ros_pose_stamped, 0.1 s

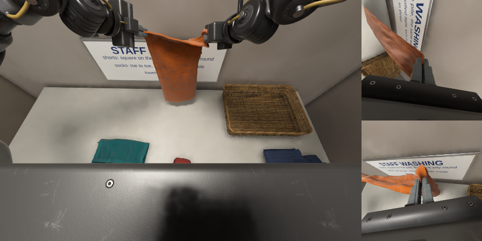R 606 -99 508, 71 35 -61, 33 -93 -16, 5. L 611 132 523, 68 -42 -60, 64 -7 77, 3. Base. Head 0 63. Camera 113 0 817, 45 0 -89, 0 -100 0
right_pose: {position: {x: 0.6064, y: -0.0993, z: 0.5080}, orientation: {x: -0.889, y: -0.117, z: -0.419, w: 0.144}}
right_gripper: {position: 0.0055}
left_pose: {position: {x: 0.6109, y: 0.1315, z: 0.5234}, orientation: {x: 0.713, y: 0.542, z: 0.160, w: 0.415}}
left_gripper: {position: 0.0028}
base: {forward: 0.0000, left: 0.0000, turn_left: 0.000}
head: {pan: 0.000, tilt: 1.099}

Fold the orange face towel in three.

right_pose: {position: {x: 0.6120, y: -0.0966, z: 0.4956}, orientation: {x: -0.910, y: -0.147, z: -0.365, w: 0.131}}
right_gripper: {position: 0.0038}
left_pose: {position: {x: 0.6182, y: 0.1336, z: 0.5119}, orientation: {x: 0.711, y: 0.571, z: 0.138, w: 0.387}}
left_gripper: {position: 0.0000}
head: {pan: -0.002, tilt: 1.098}
